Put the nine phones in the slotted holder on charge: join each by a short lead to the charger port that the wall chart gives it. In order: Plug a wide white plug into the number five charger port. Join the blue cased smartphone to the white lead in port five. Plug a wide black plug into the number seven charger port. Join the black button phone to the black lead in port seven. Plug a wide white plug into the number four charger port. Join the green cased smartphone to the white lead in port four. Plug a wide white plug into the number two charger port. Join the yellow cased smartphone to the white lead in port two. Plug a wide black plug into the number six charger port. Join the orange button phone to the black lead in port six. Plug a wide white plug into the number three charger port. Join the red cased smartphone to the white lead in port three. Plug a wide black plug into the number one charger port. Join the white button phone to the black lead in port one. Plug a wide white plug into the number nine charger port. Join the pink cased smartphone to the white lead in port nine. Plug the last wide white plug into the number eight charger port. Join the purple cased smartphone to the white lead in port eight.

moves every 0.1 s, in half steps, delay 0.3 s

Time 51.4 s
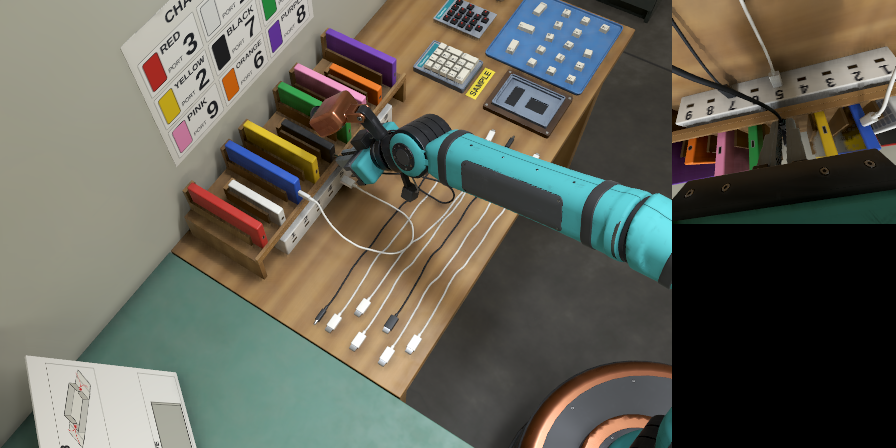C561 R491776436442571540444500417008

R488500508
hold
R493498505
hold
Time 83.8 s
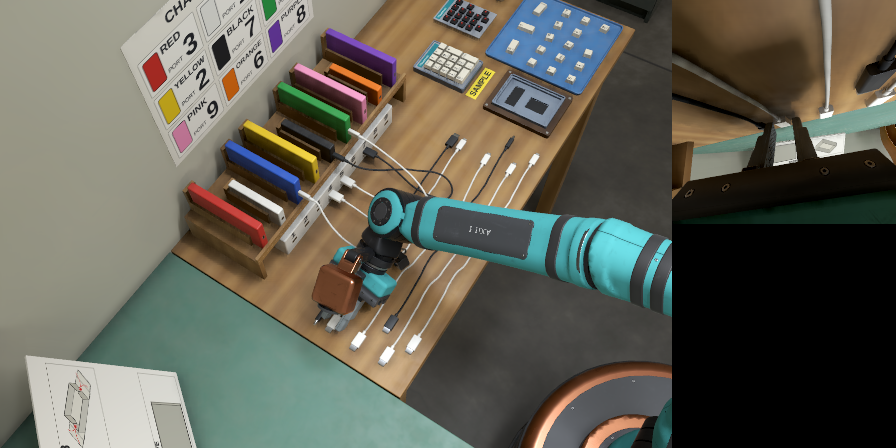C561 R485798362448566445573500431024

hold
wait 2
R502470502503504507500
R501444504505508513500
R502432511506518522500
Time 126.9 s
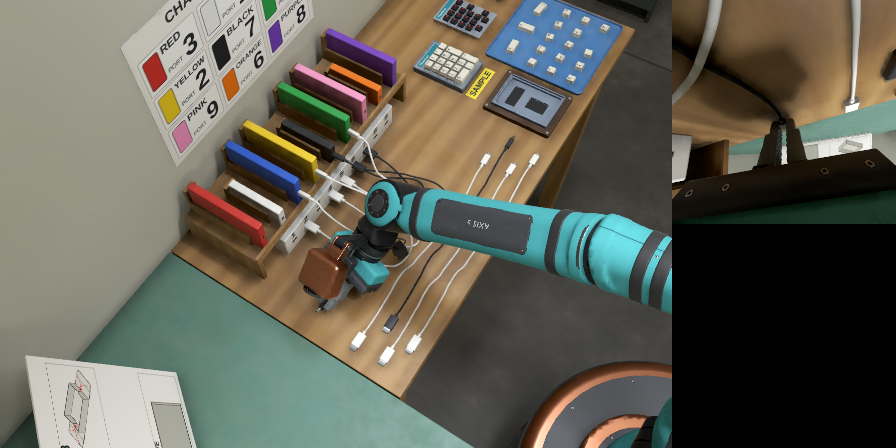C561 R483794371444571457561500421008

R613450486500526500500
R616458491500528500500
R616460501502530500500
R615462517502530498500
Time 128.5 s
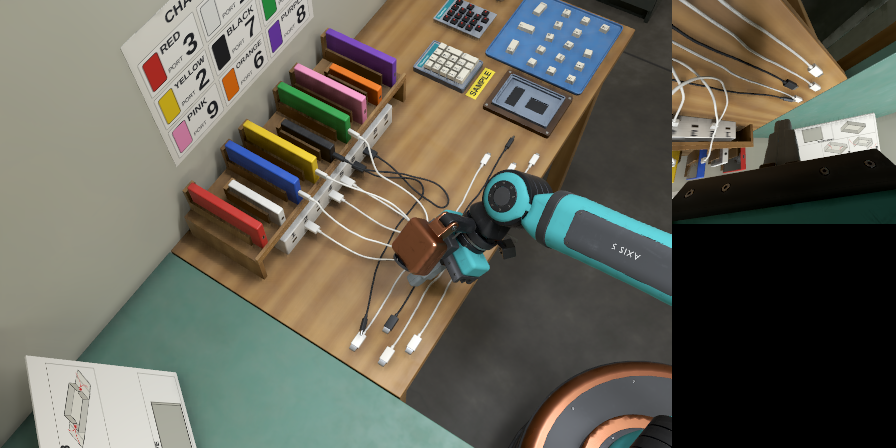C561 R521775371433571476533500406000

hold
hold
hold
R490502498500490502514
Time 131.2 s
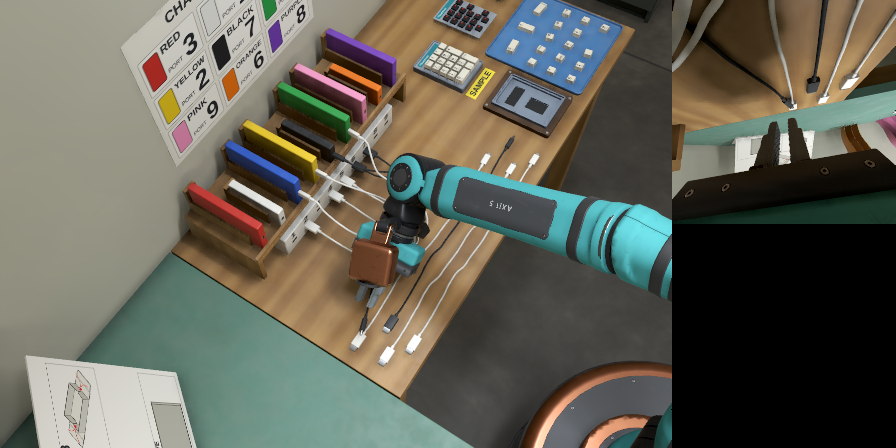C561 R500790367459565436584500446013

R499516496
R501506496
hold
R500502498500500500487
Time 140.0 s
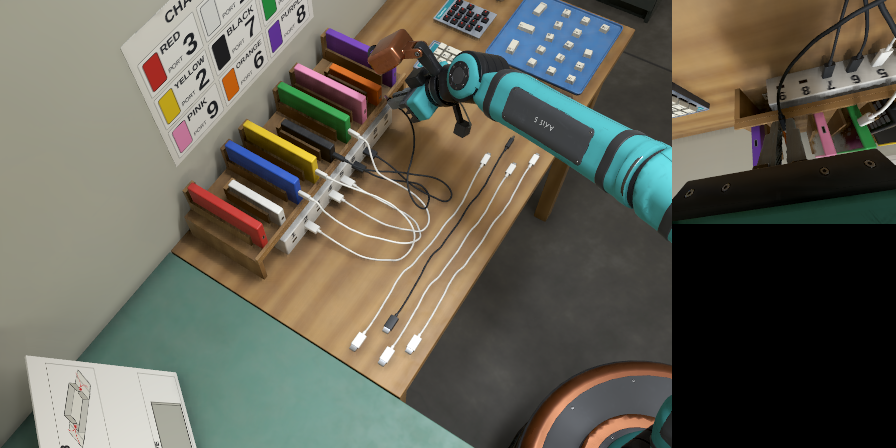C561 R516775467442571539444500417008

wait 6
R501496496
hold
hold
R498498500
R496500501
R493500503
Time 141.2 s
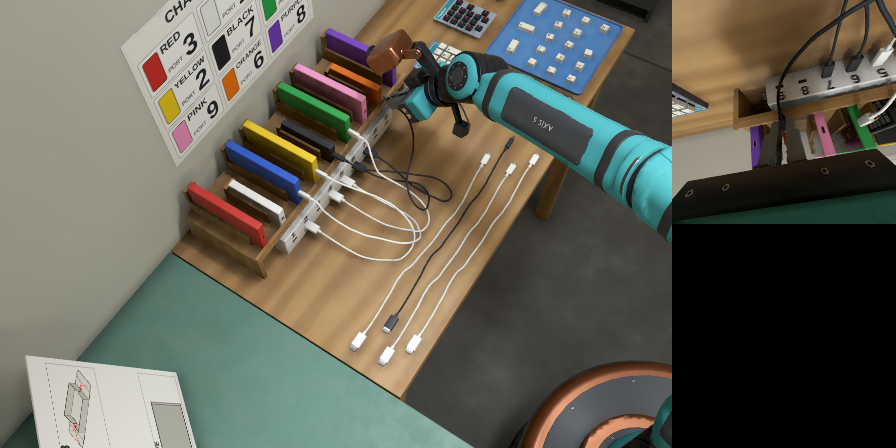C561 R516775467442571539444500417008

R491498502
R491496502
R491496504
R491496506
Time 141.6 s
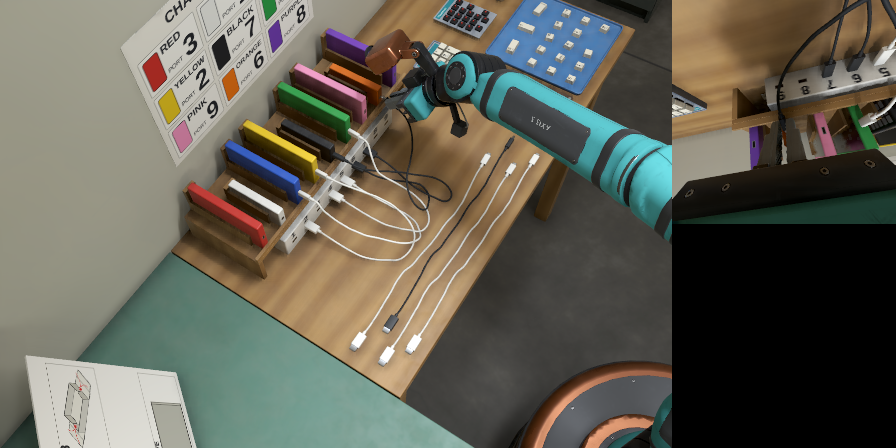C561 R514776468442571539444500417008

R486496507
R484498509
R482498509
R484496507
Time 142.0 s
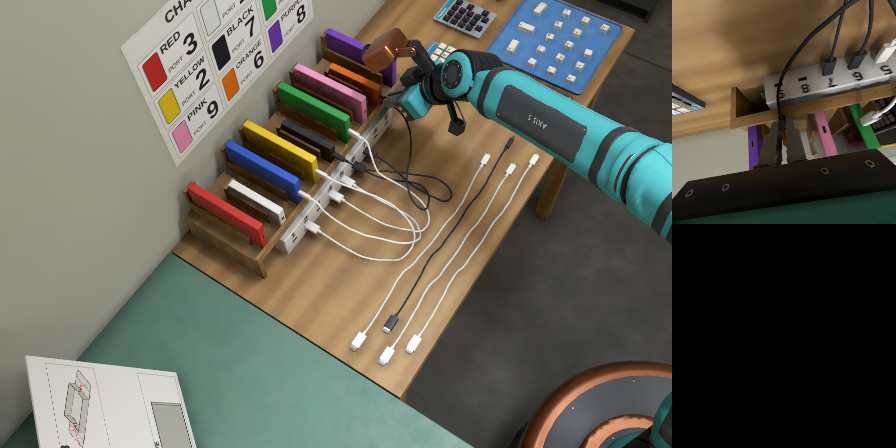C561 R514776469442572539444500417008

hold
hold
R491494504
hold
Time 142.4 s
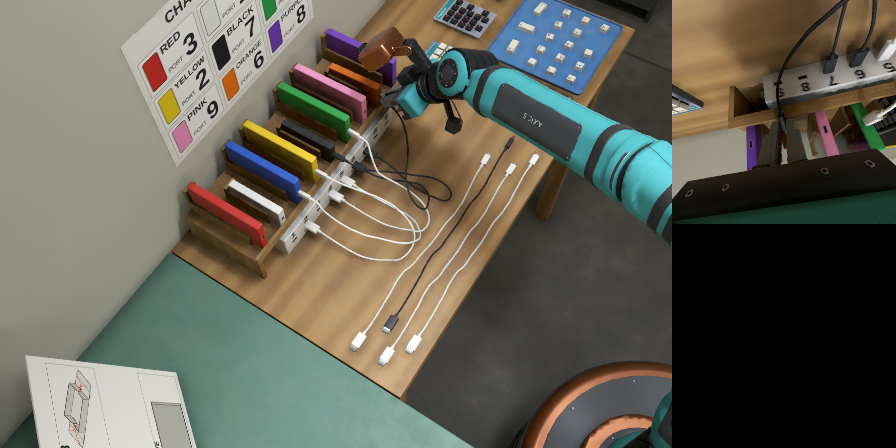C561 R513776469443572539444500417008

R494494501
R507492493
R522490484503500505500
R540492473506506511500
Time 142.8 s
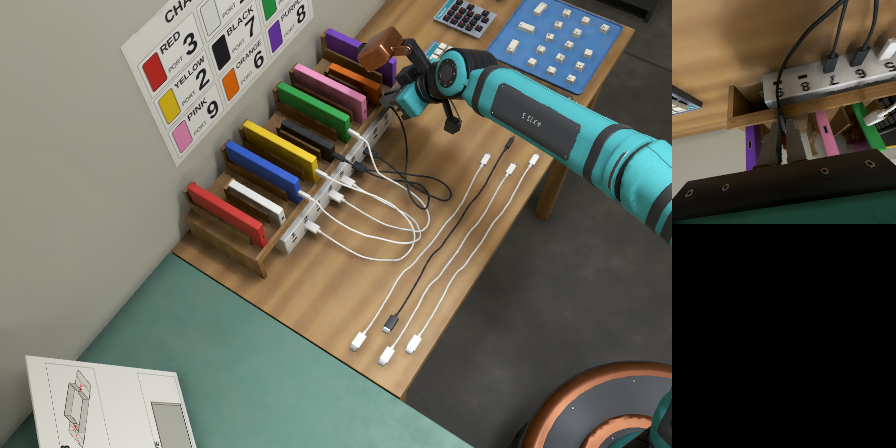C561 R512776470443572539444500417008

R553498468509512516500
R549502469514518521500
R541508478518524522500
R533514486518532520500
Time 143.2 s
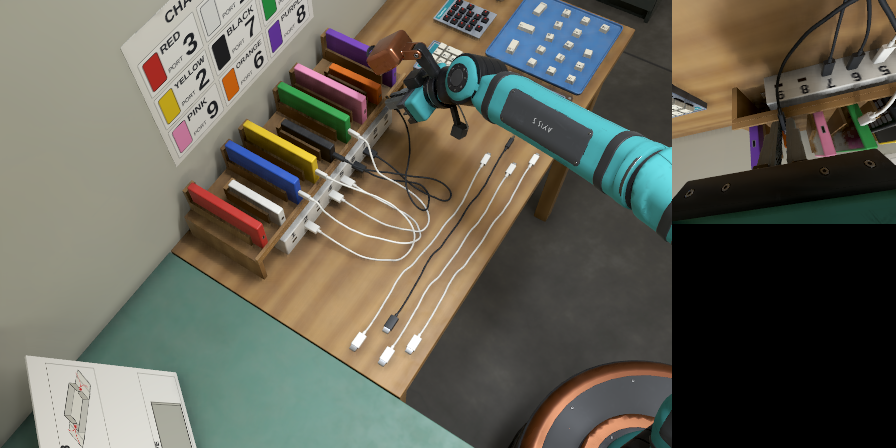C561 R519776465439565545440499420008

R531514490518536514500
R524514491513532507500
R518510491508524502500
R511506496506518501500
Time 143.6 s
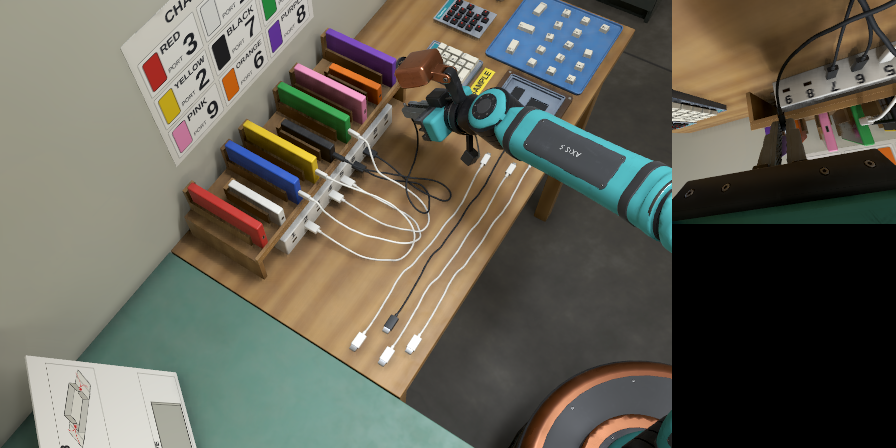C561 R524778463441553561428499431008

R509500498506516501500
R511502496504516499500
R518508493501522496500
R520514492496530491500
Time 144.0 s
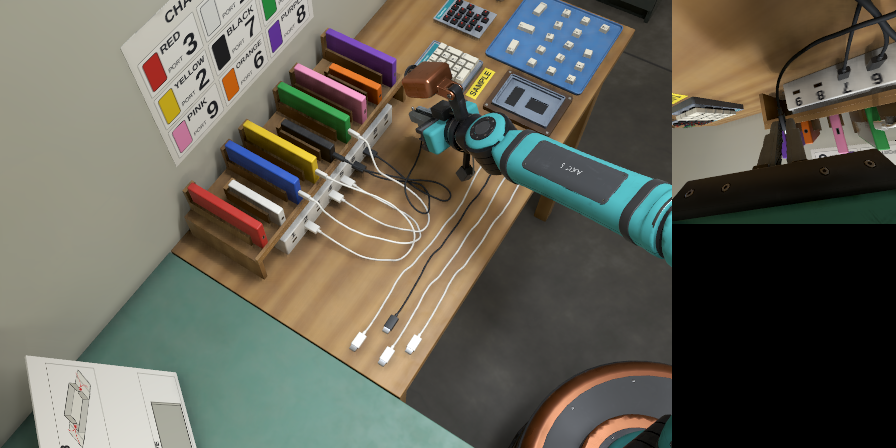C561 R527779463450550571419501441008

R524518491491538486500
R526522491484540480500
R524522491477538481500
R522518494473532482500
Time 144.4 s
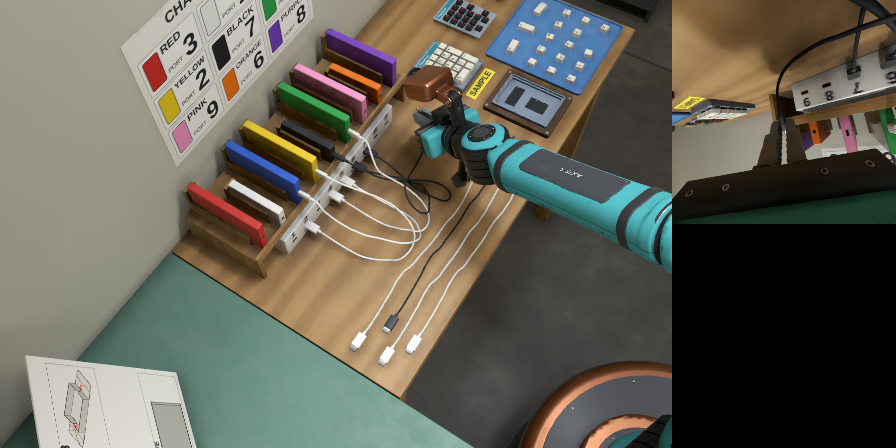C561 R530781462463552577411504455008

R520516494470528486500
R517516495466524487500
R517516495464520489500
R515516497461518492500
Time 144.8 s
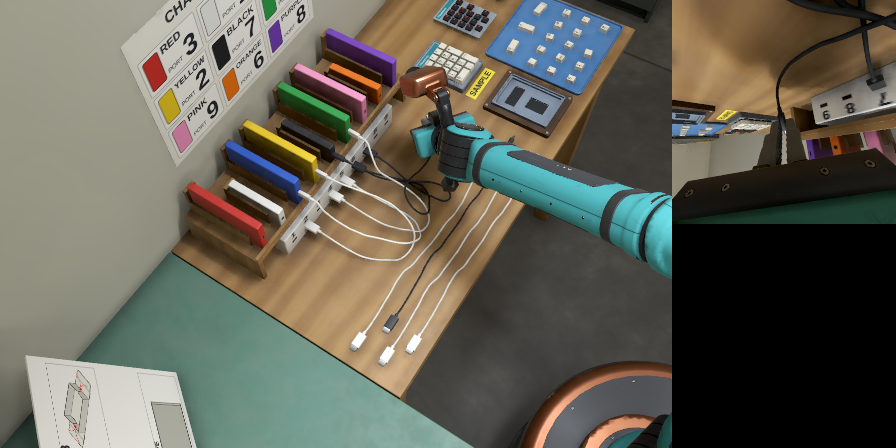C561 R535786461488569572403509476008

R515514497460514494500
R513512498458512498500
R513514498457508500500
R513514498456506503500
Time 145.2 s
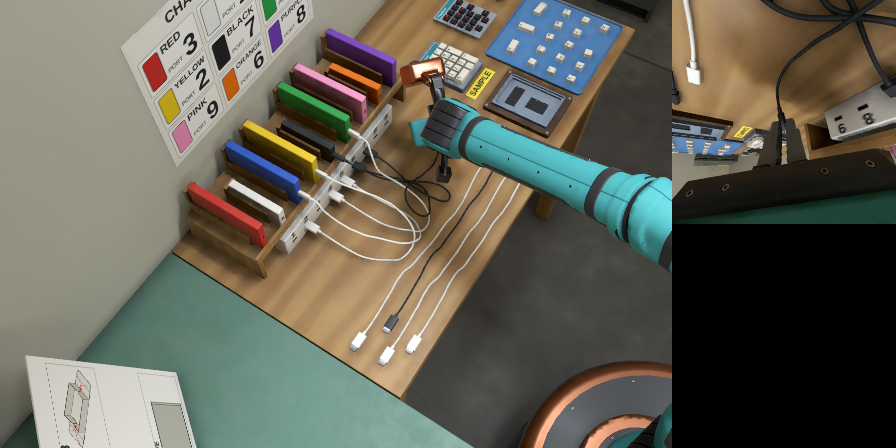C561 R538789461499585553402509484008

R511516496458504506500
R509518496462502507500
R507522497470500506500
R506528499481500504500
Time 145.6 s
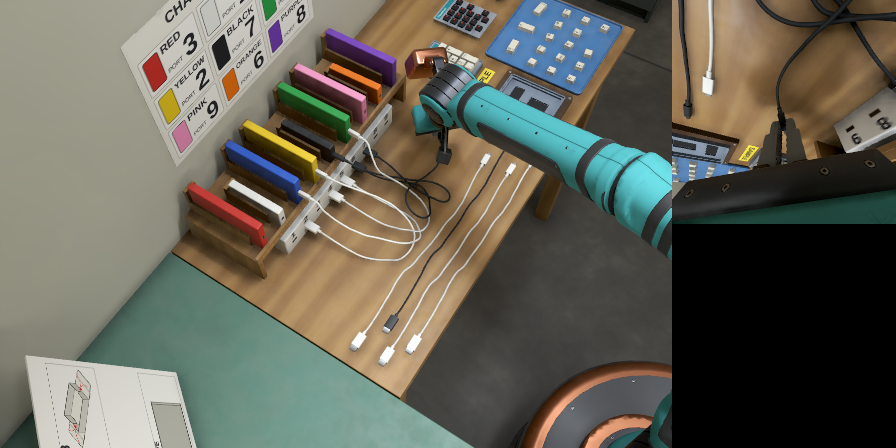C561 R539792460498596528401502486008

R502524498
R500518498
R501506496500500500500
R503500496500500500514
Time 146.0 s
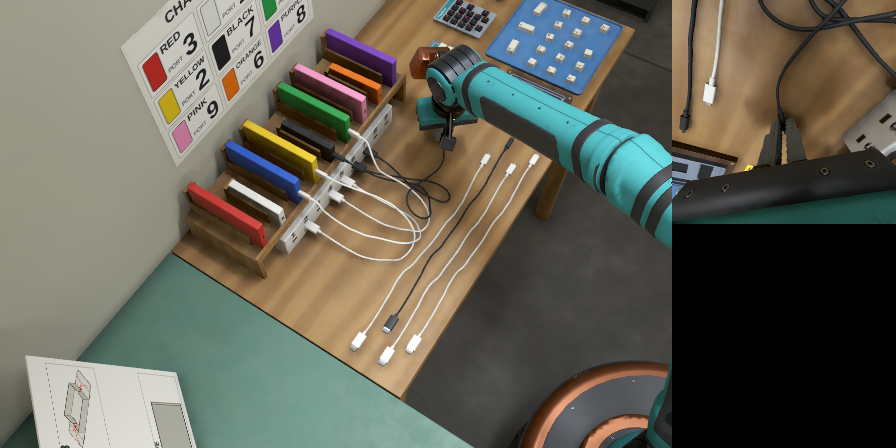C561 R540797460496598517401498486008

R502498498500500500510
hold
hold
hold
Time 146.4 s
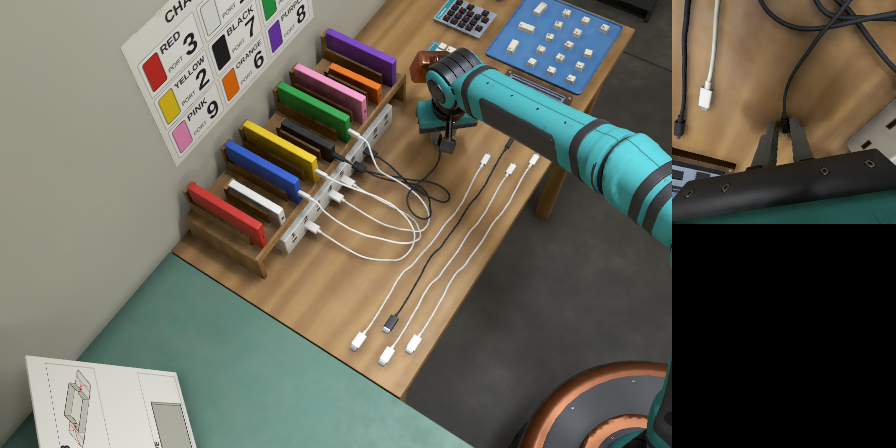C561 R540798460496599517401498486018

hold
hold
hold
R500496498506504499504
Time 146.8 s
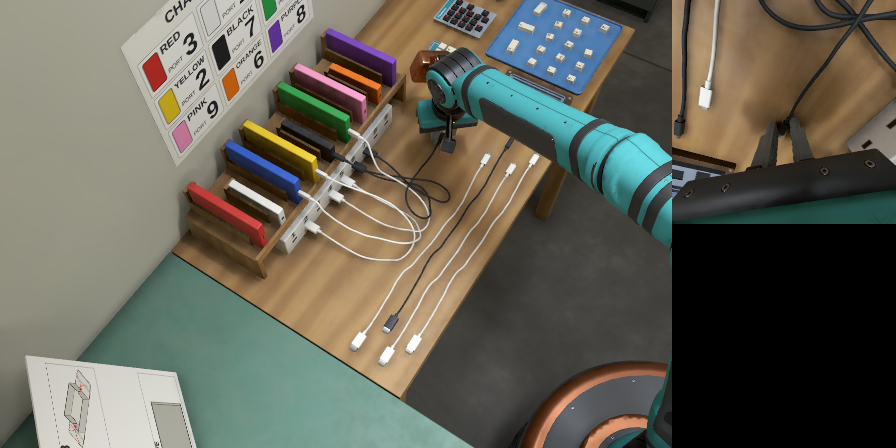C561 R540798460496599517401498486018

R500496498515510499500
R500496500525516499500
R500496500531522498500
R500498502535524499500
R502498502535526499500
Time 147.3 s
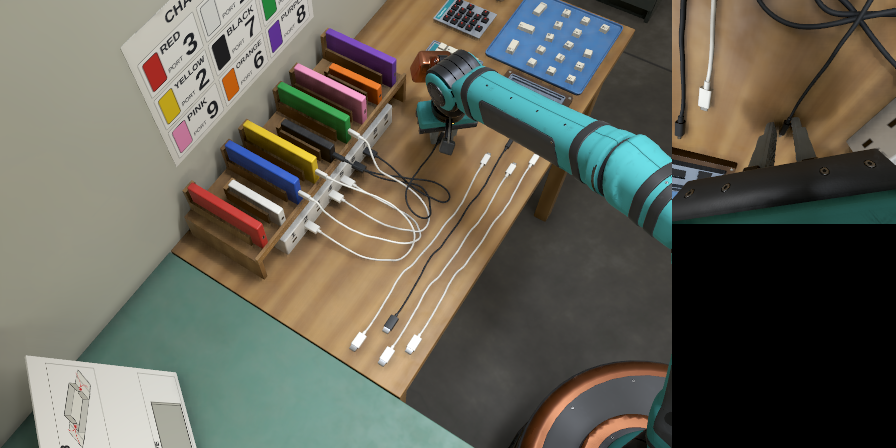C561 R540798461497597522400500490022

R501498504535524499500
R501500504533522499500
R497500504527518497500
R498500502521512498500
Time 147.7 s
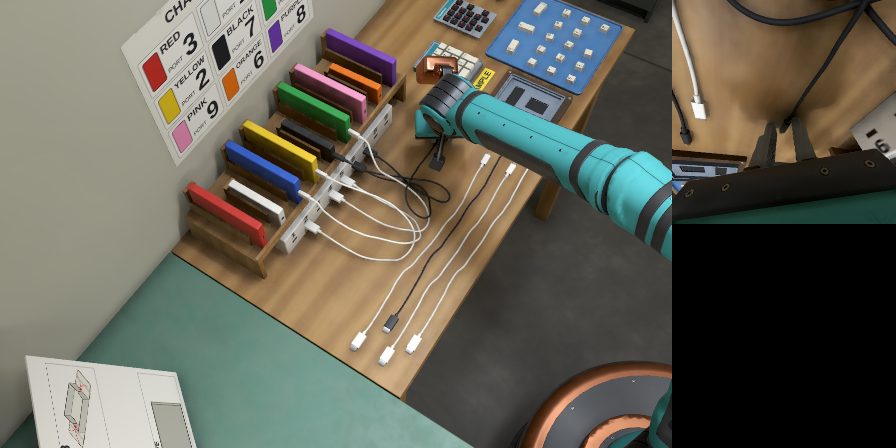C561 R540798461503591542400501506022

hold
hold
R502496498502502500500
hold
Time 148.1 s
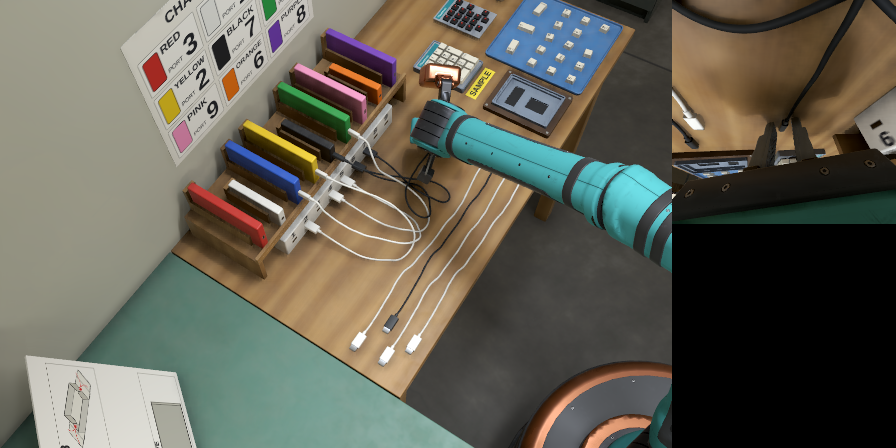C561 R540799462510582556401500517022

R500496498500500500478
R500498498500500500500
hold
hold
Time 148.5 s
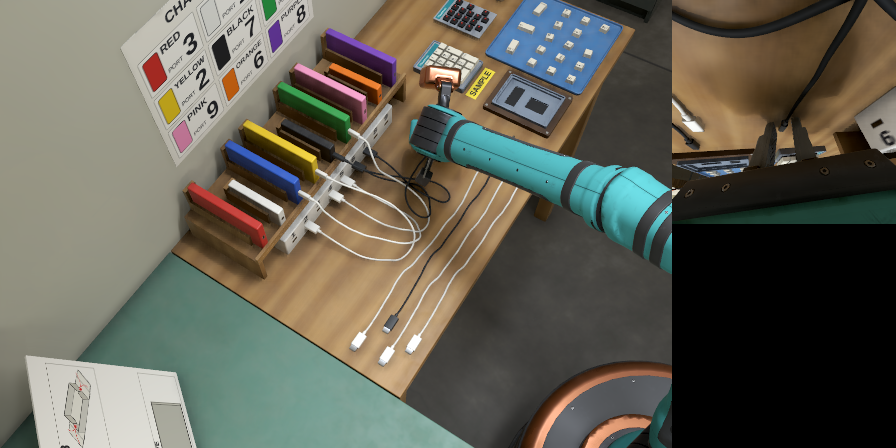C561 R540799462510582556402500517010

hold
hold
R498466498500496502500
R496440497499488504500
R495428495494478507500
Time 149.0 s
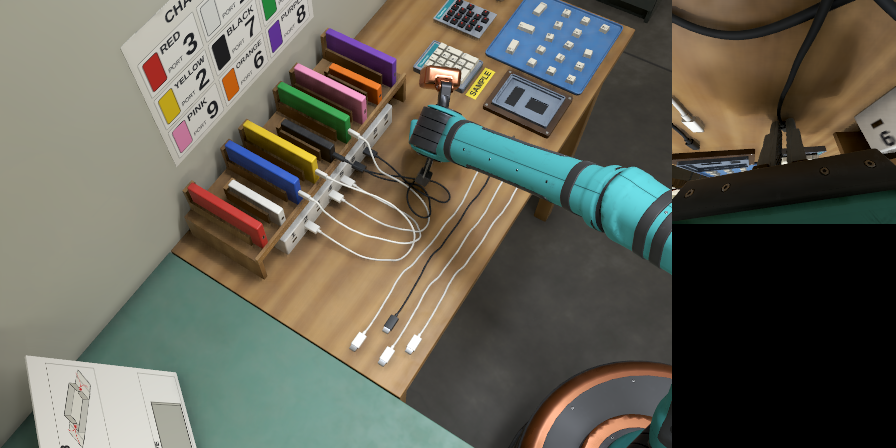C561 R540799462510582556402500517008

R491438494493468507500
R487454495491462506500
R485466495491458506500
R487474493493458507500
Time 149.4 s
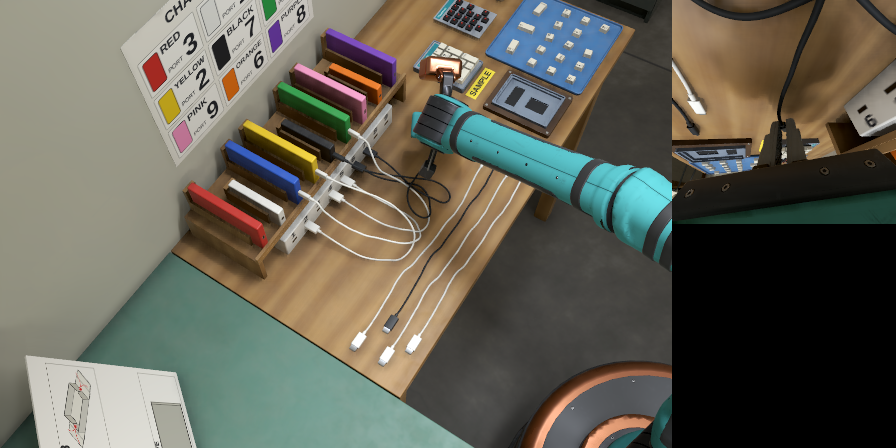C561 R539788462501584555400497505008

R485476493496458507500
R487478493498458508500
R485478495500458508500
R487478495505458507500
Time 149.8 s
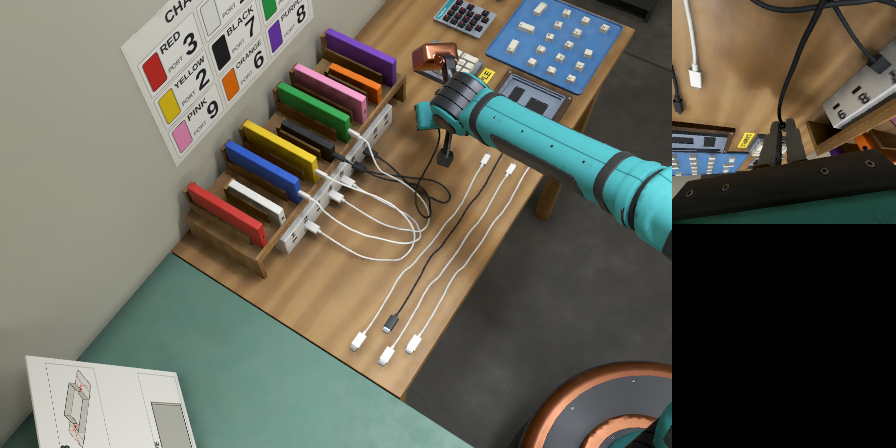C561 R537784461486586549402494482008

R487478493509460508500
R487478491511460508500
R487478493512460511500
R487480495516462509500
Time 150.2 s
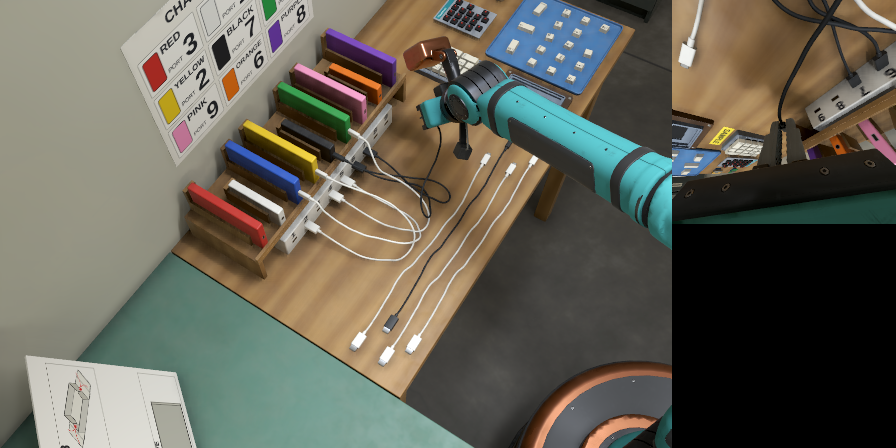C561 R534781461470585544410491457008

R485480495518462510500
R483480494521464508500
R478480498523466509500
R468486506521470506500
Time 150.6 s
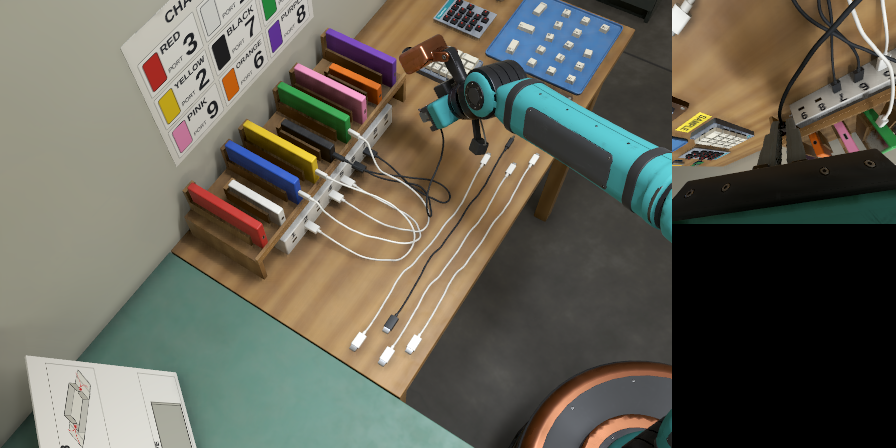C561 R531777460455579542424491435008

R458492516519476506500
R452502525512484502500
R452506527
R461506523
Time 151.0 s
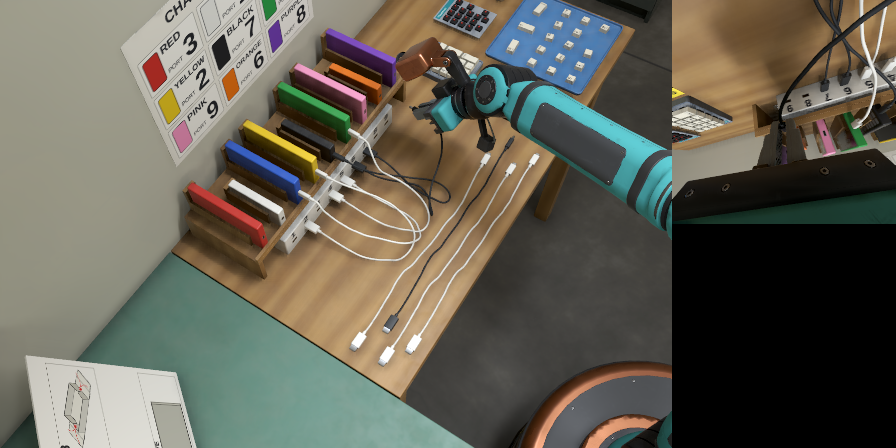C561 R527774461443571541440498420008

R470504516
R484500509
hold
hold
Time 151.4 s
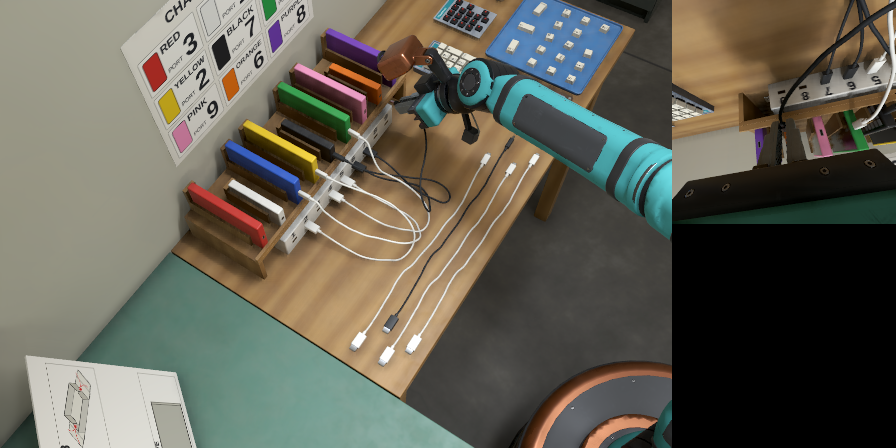C561 R518776466440569541444500417008

hold
hold
hold
hold
R496494499498500498500
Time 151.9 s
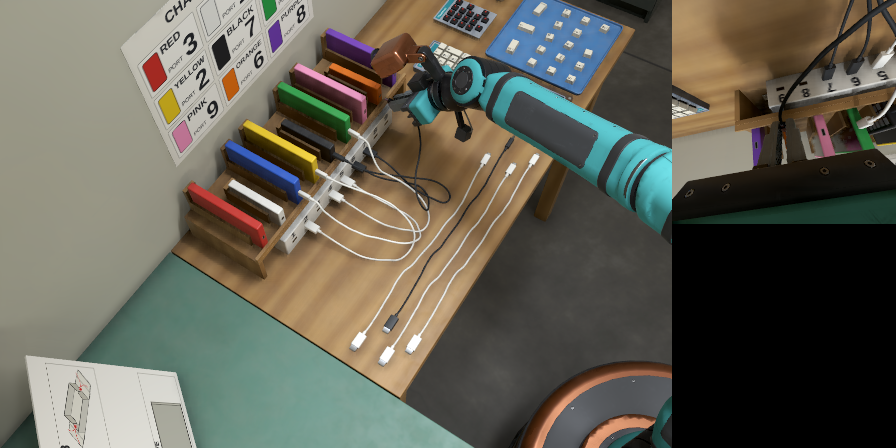C561 R517776467440569541444500417008

R493490503497500495500
R493490503
R496494501498500498500
R496496499
R496496501
R493496503
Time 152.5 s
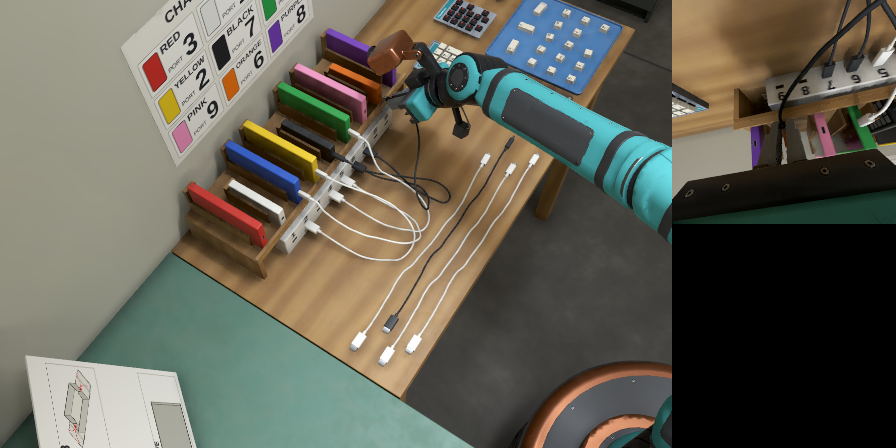C561 R516775467442571540444500417008

R491496504
R489496504
R489496506
R488496508
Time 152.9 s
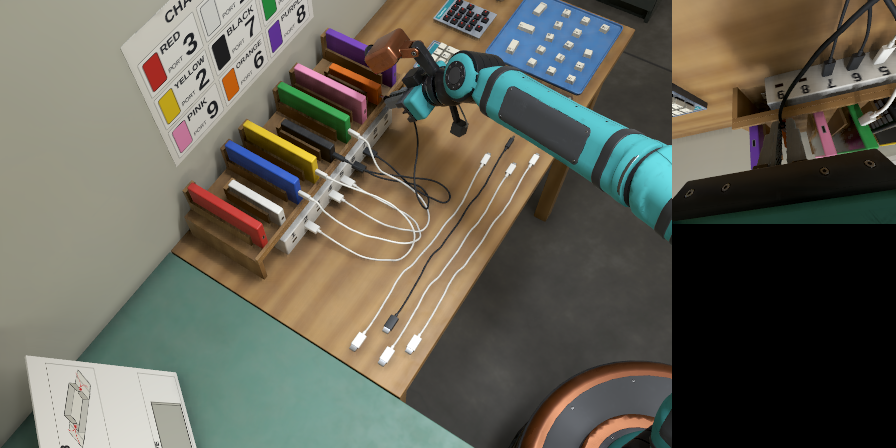C561 R515775468442571539444500417008

R486498507
R489498506
hold
hold
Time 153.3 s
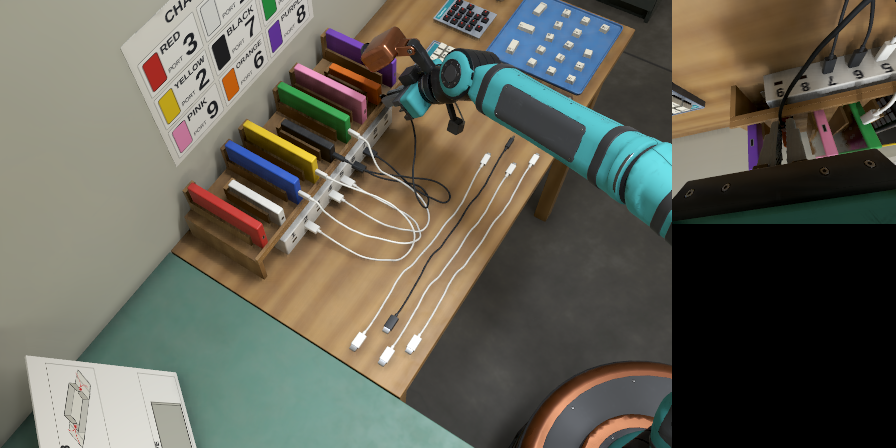C561 R513775469442572539444500417008

hold
R498498500
R502498498
hold
hold
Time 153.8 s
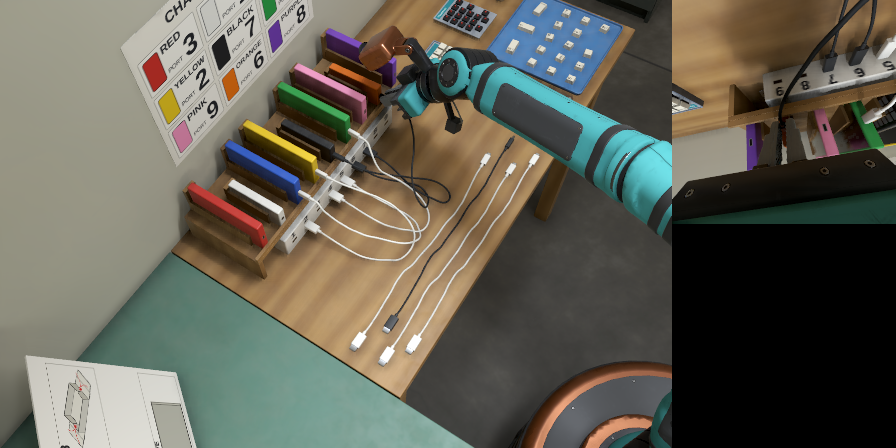C561 R513775469442572539444500417008

R500496498500500500515
R500496498500500500508
hold
hold
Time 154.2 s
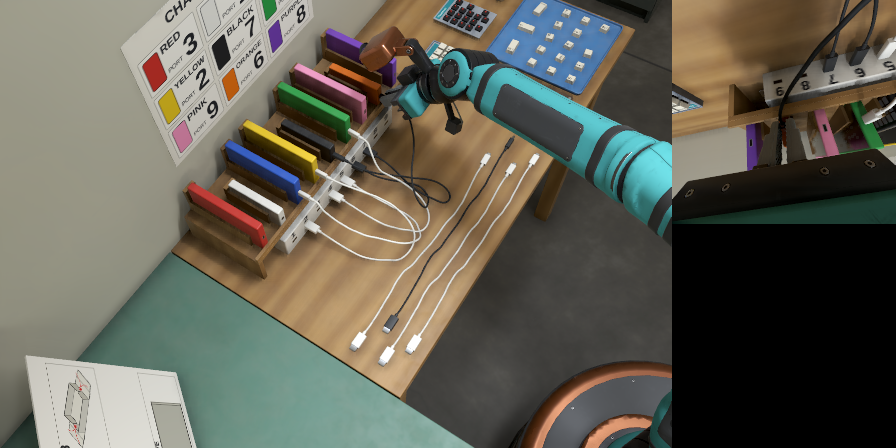C561 R513775469442571539444500417009

hold
hold
R519474486
R536450473
R555420458502496500500
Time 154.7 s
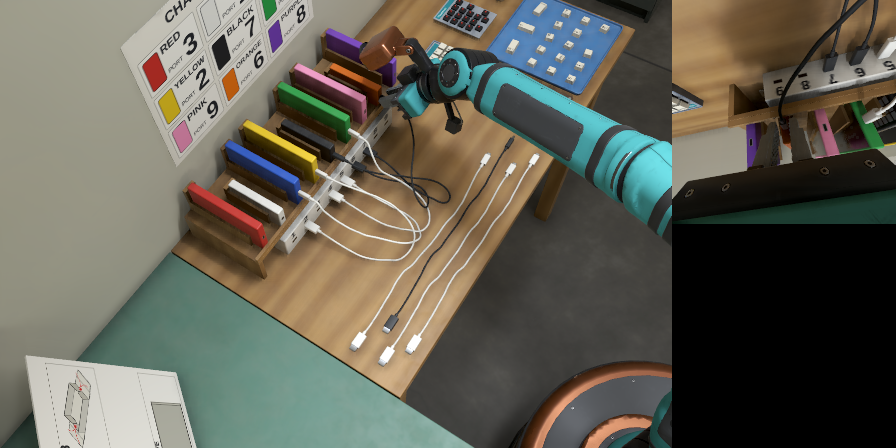C561 R513775469442571539444500417016

R557410450500490500506
R544418431500480502500
R526438411500468502500
R502468398500460502500
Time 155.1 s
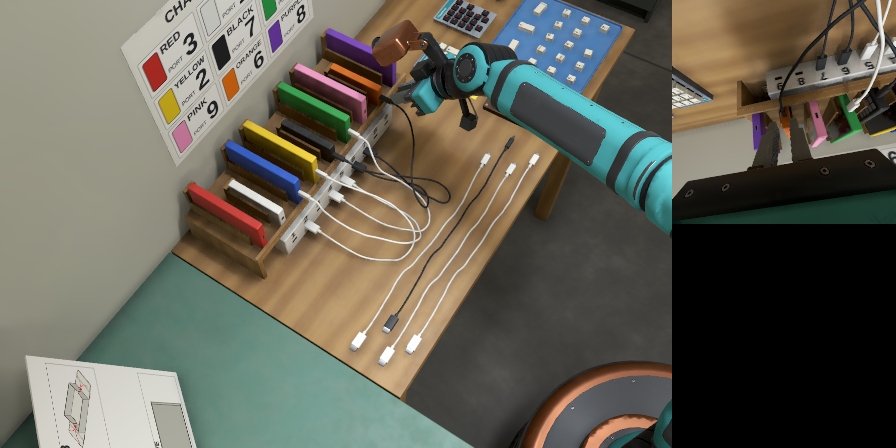C561 R522762462440571537447500415022

R485490395500456502500
R474504395500454502500
R473508392498452502500
R473508392498452502500
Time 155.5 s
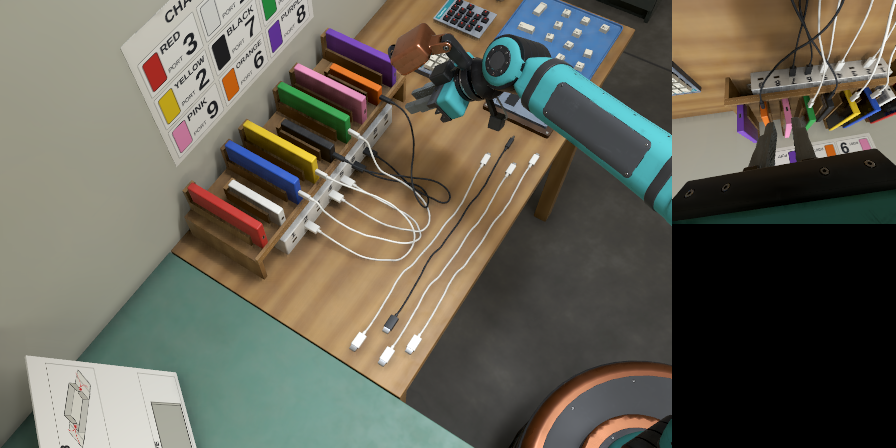C561 R523756447433570524466500406022

R472510394497452504500
R472510394499454504500
R472510394498454502500
R472510394498452502500
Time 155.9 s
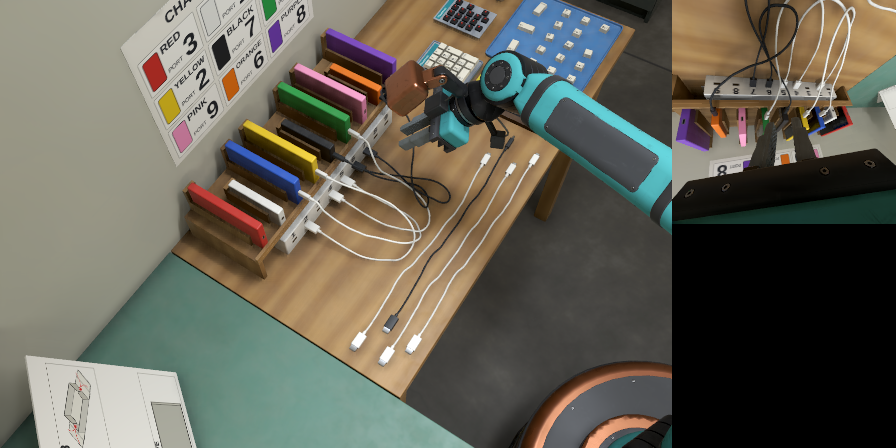C561 R518758427428569503495499400022

R470512394498452502500
R470512396497452504500
R470514396500454502500
R468514396498454502500
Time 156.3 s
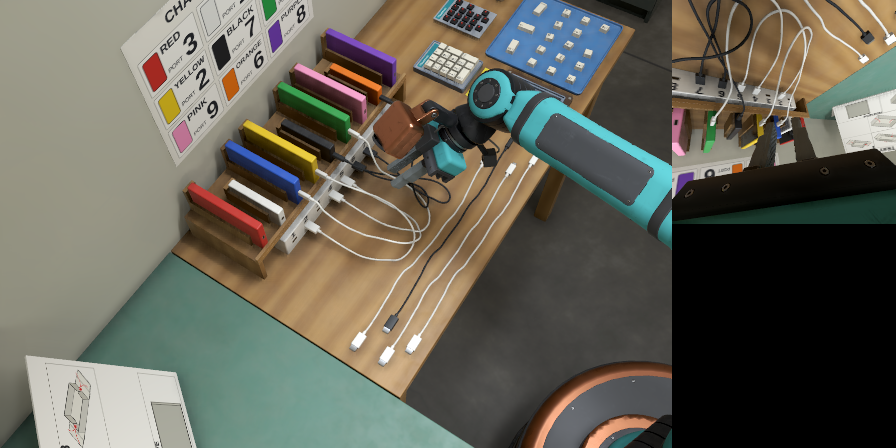C561 R512761406430568479527499404022

R468514396498452502500
R468514396497452504500
R468516396497452504500
R470522394498454502500
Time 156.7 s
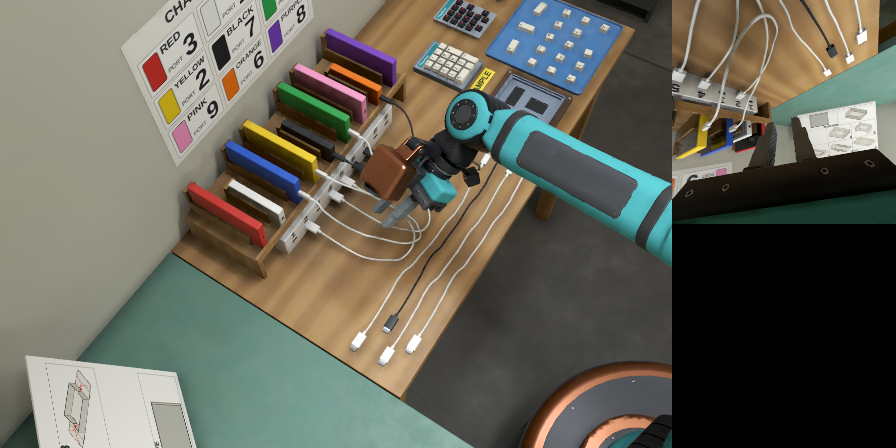C561 R507763390437568462551499414022

R470528396500456502500
R476546405500462502500
R482562419498468502500
R490578437498478500500
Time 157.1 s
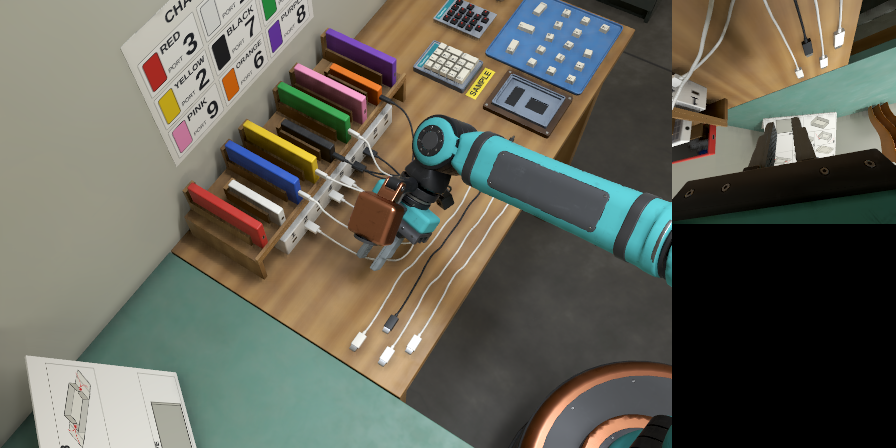C561 R500768369451566444575500434022

R497580453498486500500
R502564470
R502544480500496500500
R502524490
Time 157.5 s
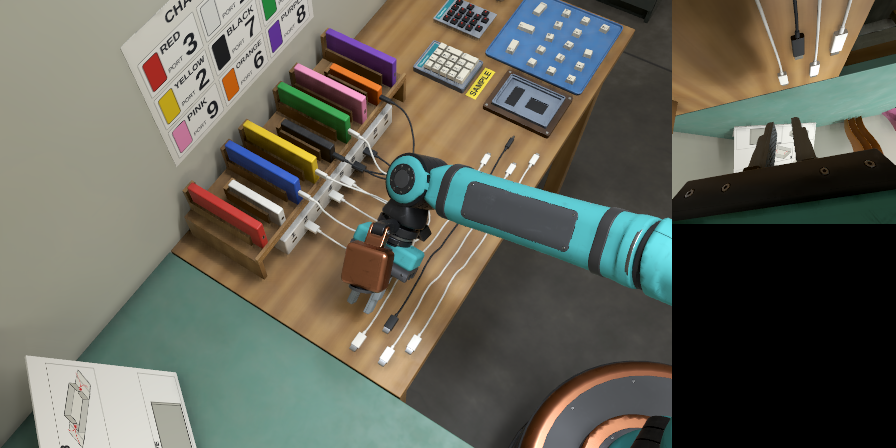C561 R498782358458566437583500445022

hold
hold
hold
hold
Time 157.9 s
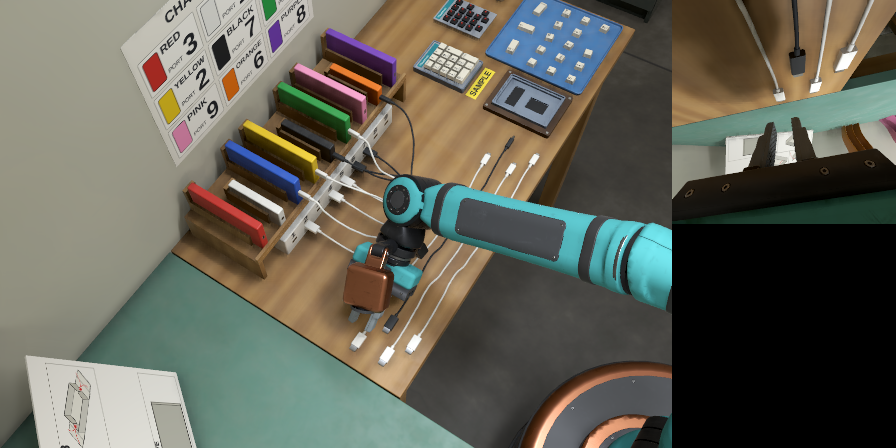C561 R498786356459566437584500446022

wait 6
R499518494500502502500
R496538489500504502500
R495548487
R494544489500504500500
R498536491
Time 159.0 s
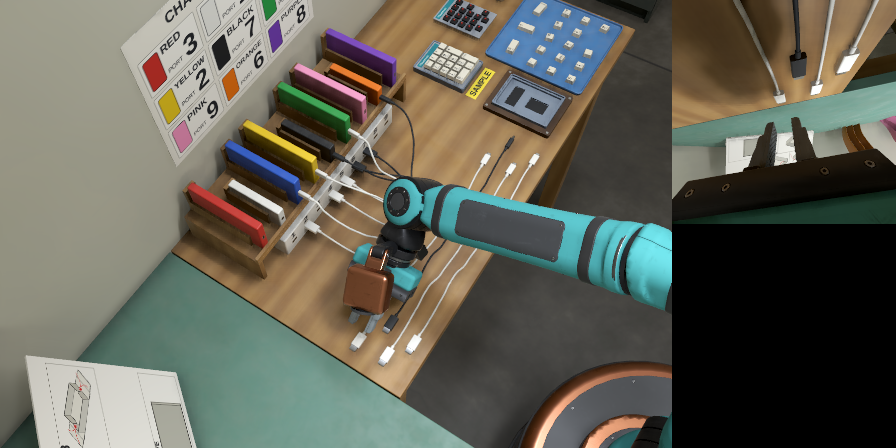C561 R498791355458565437583500444022

R499528494
R499516496
R498508498
R500502498
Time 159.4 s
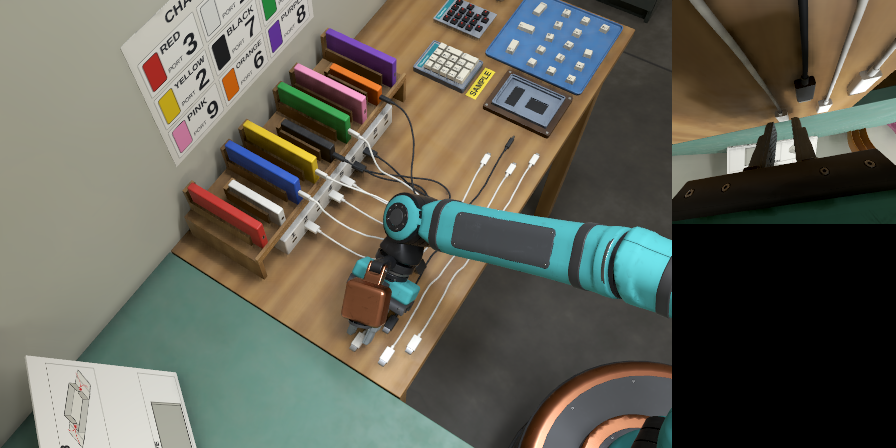C561 R497797354457566438582500443022

hold
R502498498500500500478
hold
hold
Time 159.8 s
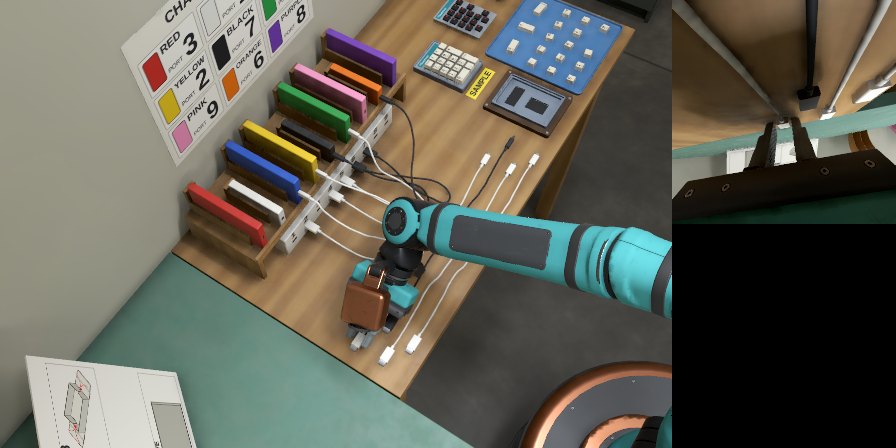C561 R497798354457566438582500443022

hold
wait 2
R502464502504502503500
R503432507509508504500
R507410518516520501500
